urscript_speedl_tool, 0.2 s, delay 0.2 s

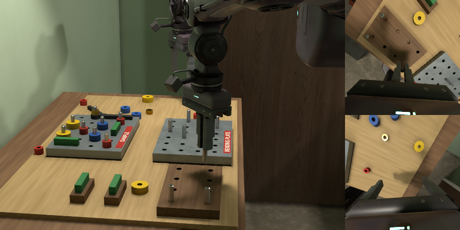R 31 404 1582, 0 100 0, -40 0 92, 110. L 70 417 1024, 0 100 0, -54 0 84, 8. Base. Camera 523, 0 33 94, 100 0 0

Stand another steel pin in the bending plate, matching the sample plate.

speedl(in_tool([0.000, 0.000, 0.000, 0.00, 0.00, 0.00]), a=5) # right
rq_move(0) # right
speedl(in_tool([-0.112, 0.192, 0.010, 0.00, 0.00, 0.00]), a=5) # left
rq_move(255) # left
set_base([0.000, 0.000, 0.00])
